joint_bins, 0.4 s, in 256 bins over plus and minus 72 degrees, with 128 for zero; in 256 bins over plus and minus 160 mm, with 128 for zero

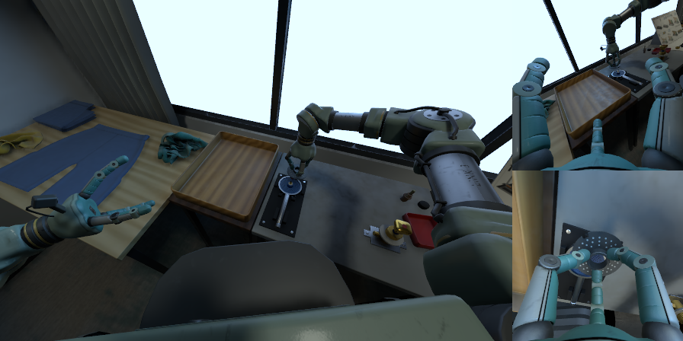R joints 90 35 -106 83 -114 88 -30, 562 -223 83, 0 0 -100, -61 -79 0, 29, tips 0 -21 146, 20 12 146, -20 10 146. L joints -25 51 30 133 -72 53 -141, 360 253 273, 54 -84 -7, -80 -54 28, 142, tips 0 82 147, 71 -41 147, -71 -41 147. Torso joints 363. Base. Camera 103 -6 616, 66 -6 -75, -9 -100 0

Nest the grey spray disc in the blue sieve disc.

122 130 136 142 117 133 204 25 128 128 128 128 128 128 128 129 128 128 128 128 128 128 128 128 255 128 128 128 128 128 128 128 128 128 128 128 128 128
